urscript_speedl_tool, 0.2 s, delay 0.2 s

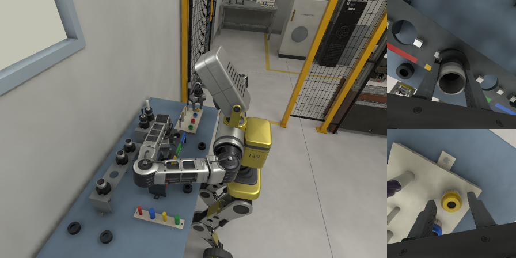R 59 937 1305, 0 100 0, 88 0 48, 51. L -119 818 746, 0 100 0, -11 0 99, 39. Base. Camera 980, 2 66 75, 100 -3 0

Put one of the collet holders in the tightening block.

speedl(in_tool([0.000, 0.000, 0.000, 0.00, 0.00, 0.00]), a=5) # right
rq_move(137) # right
speedl(in_tool([0.000, 0.001, 0.017, 0.02, 0.04, -0.04]), a=5) # left
rq_move(190) # left
set_base([0.000, 0.000, 0.00])
